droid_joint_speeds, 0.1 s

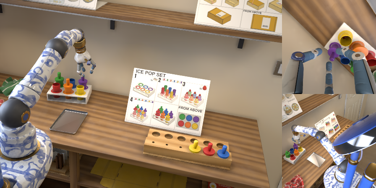R joints 10 56 26 51 -30 65 -93, 736 -11 176, 24 -9 -97, -26 95 -16, 43, tips 0 -30 146, 26 15 146, -26 15 146. Torso joints 582. Base. Camera -800 -649 957, 86 17 -48, 23 -97 8

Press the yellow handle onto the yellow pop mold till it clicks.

[0.51, -0.56, 0.03, 1.06, 0.03, -0.40, 0.16, 0.69, 0.000, 0.000, 0.000, 0.000, 0.000, 0.000, 0.000, 0.000, 0.000, 0.001, 0.000, 0.000, 0.00]
